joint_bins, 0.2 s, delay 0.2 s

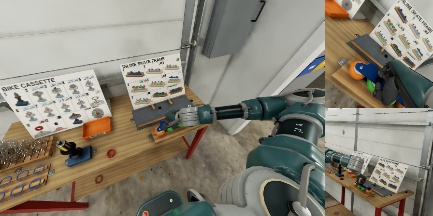R joints 88 76 -113 135 33 -57 74, 423 -210 47, 1 0 -100, 100 9 1, 6, tips 18 32 106, 18 62 108, 6 45 62, -10 43 56, -22 42 51. Torso joints 706. Base. Head -23 48. Camera 125 -35 576, 62 -26 -74, -39 -92 0

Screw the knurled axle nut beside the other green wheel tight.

123 97 139 118 158 68 207 0 128 128 128 128 128 128 128 128 128 128 128 128 128 128 128 126 128 128 128 128 128
